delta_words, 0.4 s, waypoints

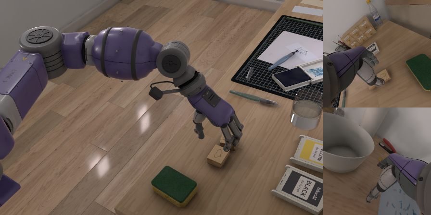R -109 543 10, 0 100 0, 83 0 -56, 96, tips 15 -12 123, 21 106 124, 4 106 125, -13 107 122. L 57 642 564, 0 100 0, -83 0 56, 55, tips 15 -12 125, 21 -81 126, 4 -82 126, -13 -82 122. Camera 730, -7 68 73, 99 11 0

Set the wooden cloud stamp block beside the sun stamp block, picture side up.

R right 0 L left 51 up 52 near 18 tipaway 0 open 20t500510500i500490500m500490500r500490500
